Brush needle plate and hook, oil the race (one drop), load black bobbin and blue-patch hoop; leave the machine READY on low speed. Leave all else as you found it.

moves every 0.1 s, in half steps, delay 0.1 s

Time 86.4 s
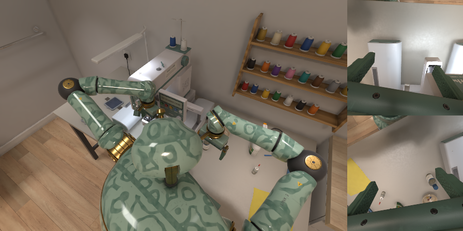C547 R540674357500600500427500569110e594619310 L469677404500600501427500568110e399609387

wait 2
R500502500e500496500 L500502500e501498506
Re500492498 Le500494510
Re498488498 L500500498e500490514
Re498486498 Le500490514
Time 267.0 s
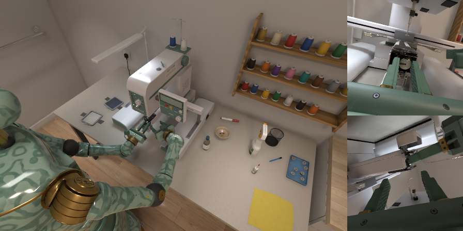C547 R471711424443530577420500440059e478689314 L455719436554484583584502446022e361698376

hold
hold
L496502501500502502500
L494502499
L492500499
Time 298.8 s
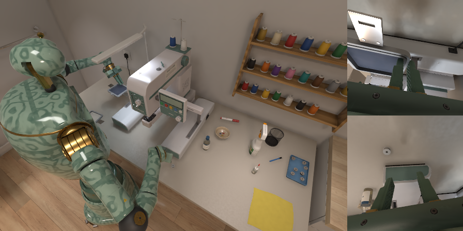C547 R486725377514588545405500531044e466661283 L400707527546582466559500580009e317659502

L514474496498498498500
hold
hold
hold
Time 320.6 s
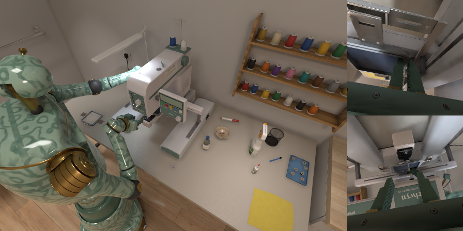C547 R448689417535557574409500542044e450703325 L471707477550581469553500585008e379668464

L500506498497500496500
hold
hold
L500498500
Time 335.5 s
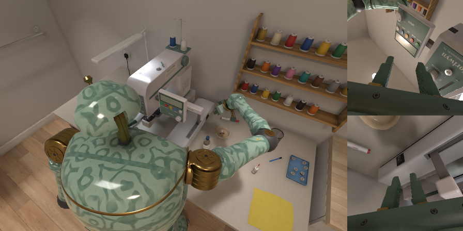C547 R568707450472586542416500445020e593648356 L452680400586458529469500595044e387704314

B507462540
B506467535
B505473528
B504479522
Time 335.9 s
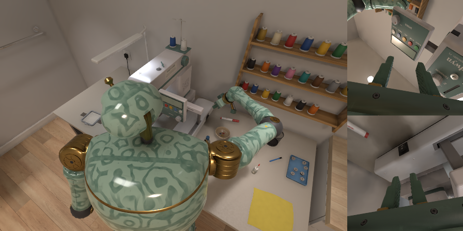C547 R568708461468586539423500436020e603648371 L458680399582458538458500591044e403704306

B503485516
B501491509
hold
hold
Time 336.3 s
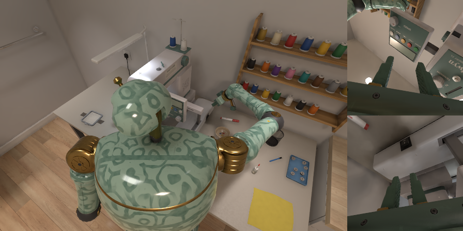C547 R568708464466586538425500434020e606648375 L460680399581458541455500590044e408704304

hold
hold
hold
hold
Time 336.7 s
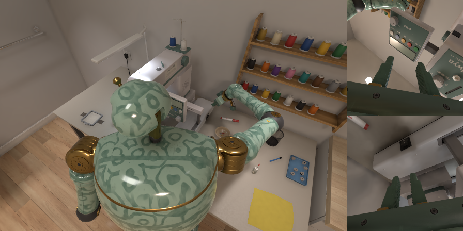C547 R568708464467586538425500434020e606648375 L460680399581458540456500590044e408704304

hold
R506520489500502500490
R515542477500504500480
R518548473500504498500
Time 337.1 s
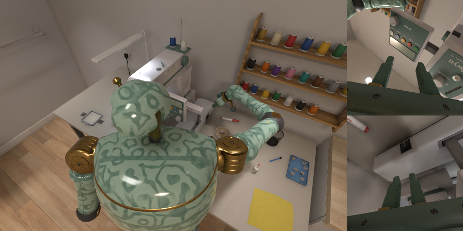C547 R570714461468587538424500436000e607649373 L460680399581458540456500590044e408704304

R514540476
R506524485500502500500
hold
hold
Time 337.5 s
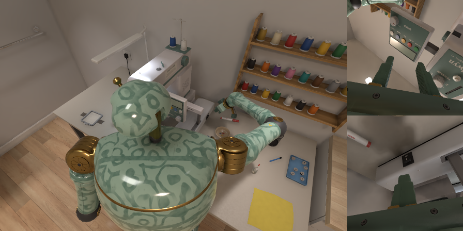C547 R571718458468587539423500436000e608651371 L460680399581458540456500590044e408704304

hold
R497522507
R494546513
R489570518
R487582520
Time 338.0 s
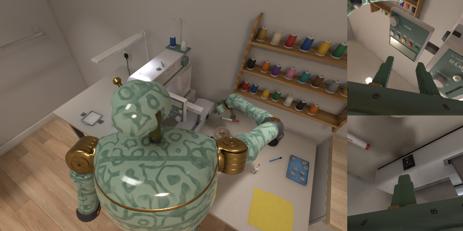C547 R570727461468587538423500436000e604656374 L460680399581458540455500590044e408704304

R486576516
R487560510
R487534508
R485510510
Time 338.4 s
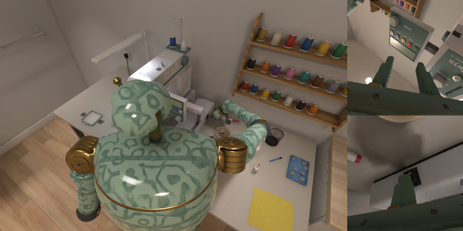C547 R567740464468587538423500436000e596664378 L460680399581458541455500590044e408704304

R485500510
R487498508
R489498506
hold
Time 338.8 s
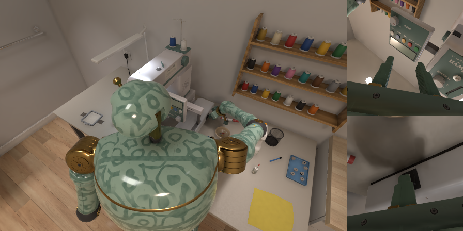C547 R565740465469587539423500436000e595664379 L460680398581458540456500590044e408704304

R494502503
hold
R500502500
R511496492
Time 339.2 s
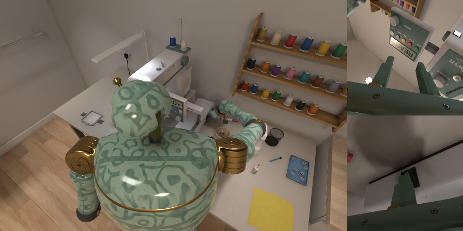C547 R564740466468587539423500436000e595664380 L460680398581458540455500590044e408704304

R524486484
R524450484e538464482
R516416487500500500510
R508402485498502500506
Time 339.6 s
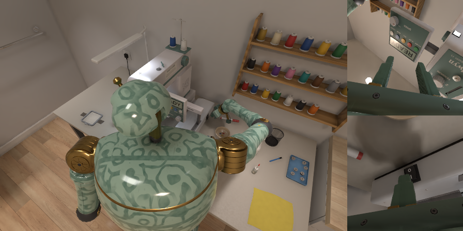C547 R569728462469587539423501437010e602657376 L460680398581458540455500590044e408704304

R502402475498504500509
R494416450500510500500
R486434425500516500512
R482448410500520502500
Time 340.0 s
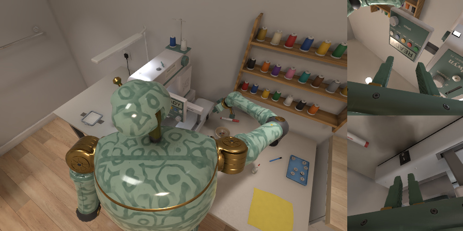C547 R568712452472587541418501443024e612647366 L460680399581458540456500590044e408704304

R479460406498520502511
R477464406498520500500
R478466410498520500505
R483472430498516500500
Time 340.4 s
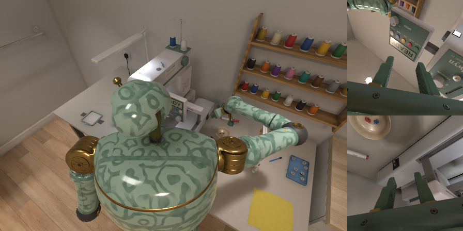C547 R563703430479586546409500458040e619642353 L460680398581458540456500590044e408704304

R488480451498512500500
R494490475
hold
R498500498
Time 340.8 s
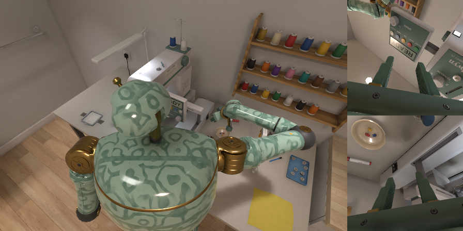C547 R562701426481587546408500462040e621640349 L460680398581458540456500590044e408704304

hold
hold
hold
hold
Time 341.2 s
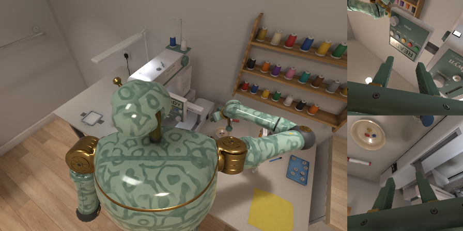C547 R561701426481587546408500462040e621640349 L460680398581458540456500590044e408704304

hold
hold
hold
hold
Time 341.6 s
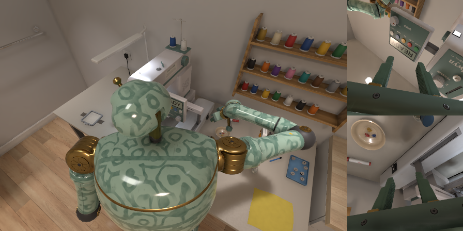C547 R561701426481587546408500462040e621640349 L460680398581458540455500590044e408704304

done
